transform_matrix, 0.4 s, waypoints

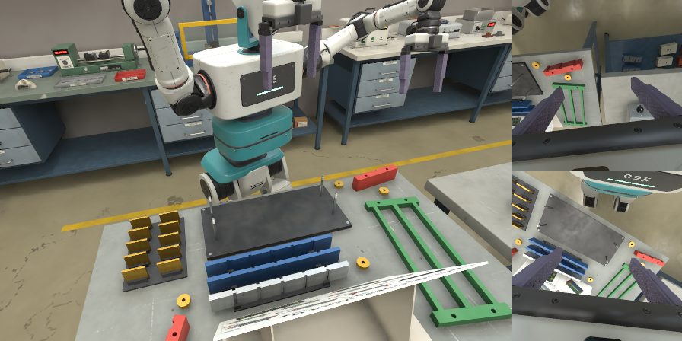R 300 -52 1239, 0 0 -100, 0 100 0, 128. L 375 455 1108, 28 -20 -94, 33 94 -10, 128. Base. Camera 824 -507 1464, -68 44 -59, 57 82 -4
right matrix: -1.000 0.000 0.000 0.300 0.000 1.000 0.002 -0.052 0.000 0.002 -1.000 1.239; gripper: 0.128
left matrix: -0.902 0.331 0.279 0.375 0.283 0.939 -0.197 0.455 -0.327 -0.099 -0.940 1.108; gripper: 0.128
base: 0.000 0.000 0.000

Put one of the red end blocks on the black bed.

right matrix: -1.000 0.000 0.000 0.300 0.000 1.000 0.001 -0.052 0.000 0.001 -1.000 1.239
left matrix: -0.672 0.719 0.175 0.392 0.641 0.684 -0.347 0.382 -0.370 -0.121 -0.921 1.038
